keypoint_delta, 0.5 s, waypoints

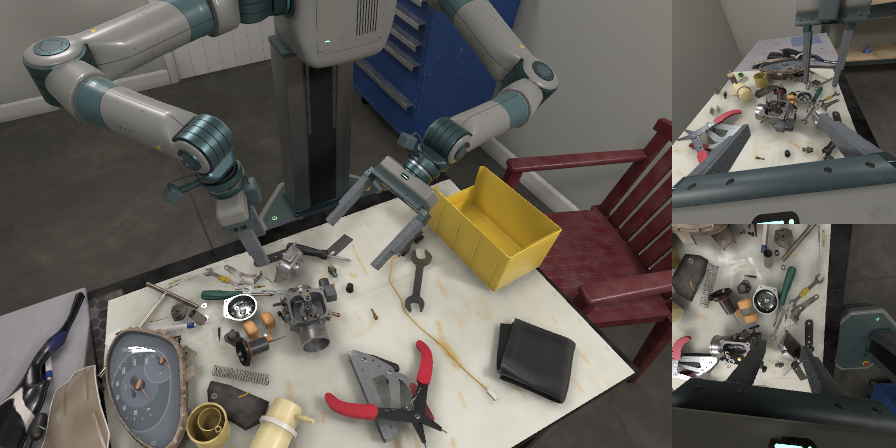R -143 680 567, 21 98 4, -21 0 98, 64. L 41 666 570, -67 53 -51, -60 0 80, 128. Camera 815, 0 74 68, 100 -1 0

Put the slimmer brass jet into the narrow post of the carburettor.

R499541499489500560513500441 L492537490529498460468499541
